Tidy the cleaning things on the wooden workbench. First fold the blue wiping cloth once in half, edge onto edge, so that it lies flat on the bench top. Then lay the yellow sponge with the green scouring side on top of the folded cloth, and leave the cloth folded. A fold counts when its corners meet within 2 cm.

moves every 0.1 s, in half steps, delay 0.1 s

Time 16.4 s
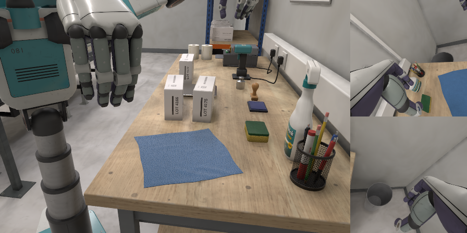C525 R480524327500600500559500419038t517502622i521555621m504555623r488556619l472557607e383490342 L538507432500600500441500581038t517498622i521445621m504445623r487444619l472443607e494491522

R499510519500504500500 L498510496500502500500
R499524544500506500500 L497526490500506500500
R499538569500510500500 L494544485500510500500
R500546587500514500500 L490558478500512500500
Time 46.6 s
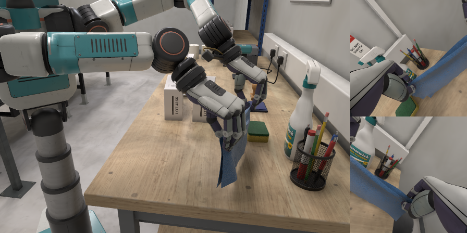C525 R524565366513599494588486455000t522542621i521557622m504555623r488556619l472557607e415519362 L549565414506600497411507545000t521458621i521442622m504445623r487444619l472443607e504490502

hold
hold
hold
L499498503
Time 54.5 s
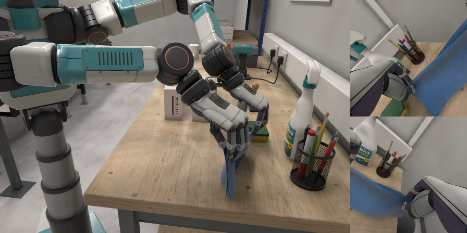C525 R527572366512599494588486455000t522542621i521557622m504555623r488556619l472557607e417523366 L552584411506600497411507545000t521458621i521442622m504445623r487444619l472443607e508495493

L497508499
R498500501
hold
hold
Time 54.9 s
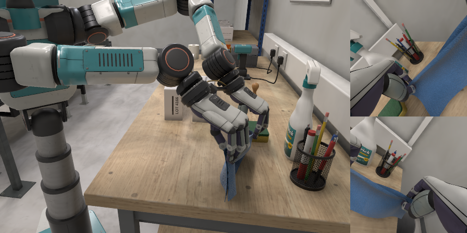C525 R527572366513599494588486455000t522542621i521557622m504555623r488556619l472557607e417523366 L552586411506600497411507546000t521458621i521442622m504445623r487444619l472443607e509496491

R499498503
hold
hold
hold
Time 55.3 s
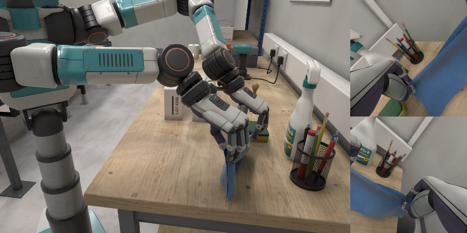C525 R527572366513599494588486455000t522542621i521557622m504555623r488556619l472557607e417523366 L552586411506600497411507545000t521458621i521442622m504445623r487444619l472443607e509496491

R499498503
hold
hold
hold
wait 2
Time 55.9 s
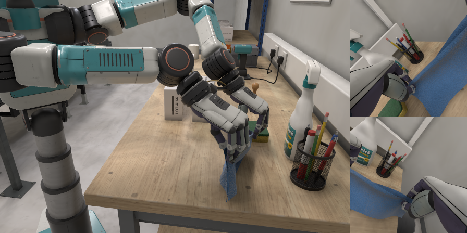C525 R527572366513599494588486455000t522542621i521557622m504555623r488556619l472557607e417523366 L552586411506600497411507545000t521458621i521442622m504445623r487444619l472443607e509496492

hold
R498502501 L498502501
R496504502 L495504503
R495510503 L491508505
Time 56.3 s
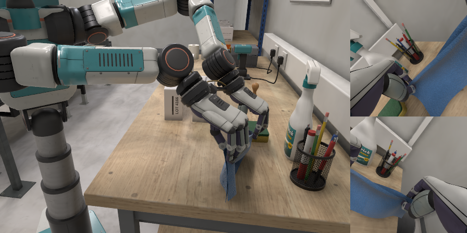C525 R527572366513599494588486455000t522542621i521557622m504555623r488556619l472557607e417523366 L552586411506600497411507546000t521458621i521442622m504445623r487444619l472443607e509496491

R494514506 L489508508
R490516508 L486508512
R487516509 L485506515
R482516510 L481504515
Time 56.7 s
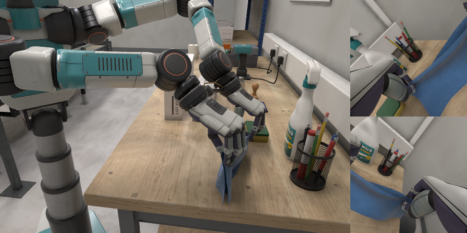C525 R526576367513599494588486455000t522542621i521557622m504555623r488556619l472557607e416525365 L550588412506600497411507545000t521458621i521442622m504445623r487444619l472443607e509497493

R480516513 L481502515
R477518512 L477504517
R478518514 L478506519
R477516517 L477504517
